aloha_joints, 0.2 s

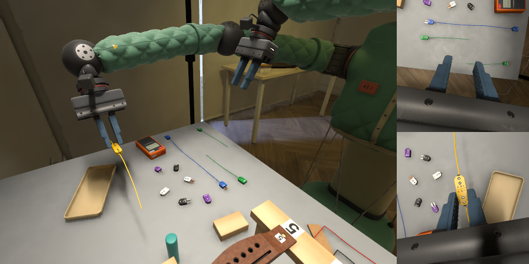R joints 105 16 -119 36 -32 83 95, 1073 -148 154, -8 50 -86, 99 15 0, 16. L joints 118 17 -97 107 89 -83 90, 703 -138 249, 44 -1 -90, -1 -100 1, 34. Torso joints 468. Camera 1074 317 417, -39 -77 -50, -89 46 -2
[2.054, 0.292, -1.692, 1.869, 1.546, -1.441, 1.572, 0.31, 1.824, 0.273, -2.078, 0.630, -0.555, 1.456, 1.655, 0.14, 0.468]

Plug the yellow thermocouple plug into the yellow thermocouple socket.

[2.054, 0.292, -1.692, 1.868, 1.546, -1.441, 1.571, 0.31, 1.806, 0.281, -2.097, 0.617, -0.560, 1.343, 1.799, 0.00, 0.468]
